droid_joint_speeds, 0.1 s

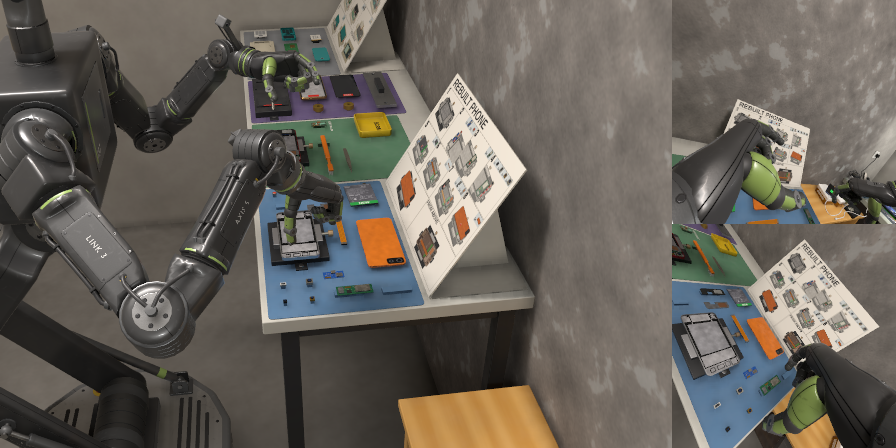R joints 48 46 -37 121 57 -86 24, 464 -171 153, 1 0 -100, 87 49 1, 50, tips 15 0 124, 15 86 120, 6 44 75, -10 40 66, -21 39 60. L joints 15 31 4 128 69 -53 51, 463 139 283, 20 -94 -28, -95 -12 -28, 52, tips 15 0 124, 15 -90 125, 6 -44 75, -10 -40 66, -21 -39 60. Torso joints 391. Base. Camera 372 -1207 868, 10 82 -56, 99 -13 -1

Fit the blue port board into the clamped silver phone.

[0.00, 0.00, 0.00, 0.00, 0.00, 0.00, 0.00, 0.64, 0.000, 0.044, -0.072, 0.000, -0.015, -0.006, 0.000, 0.000, 0.000, 0.000, 0.000, 0.000, 0.000, 0.000, 0.000, 0.21, 0.36, -0.16, -0.16, 0.25, -0.29, -0.36, 0.61, 0.000, -0.045, -0.072, 0.010, 0.058, -0.079, 0.000, 0.000, 0.000, 0.000, 0.000, 0.000, 0.000, 0.000, 0.000, 0.000, 0.000, 0.000, 0.00]
